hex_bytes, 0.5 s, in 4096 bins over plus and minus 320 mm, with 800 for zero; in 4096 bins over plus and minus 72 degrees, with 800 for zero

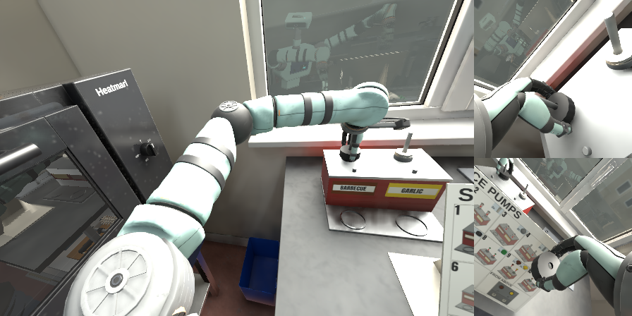R 566 201 33, -1 100 1, 33 0 94, 47, tips 12 9 105, 19 69 105, 6 69 105. L 287 340 477, 1 100 -1, -25 -1 -97, 60, tips 12 -3 104, 20 -76 106, 6 -76 106. Base. Head 54 26. Camera 497, -9 54 84, 99 17 0

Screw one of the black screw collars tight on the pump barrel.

7FB7FD8018008008009A280080080080080080080080080080A7FF7FF80B80825B63D8037F880080082A800800832800800800800800800
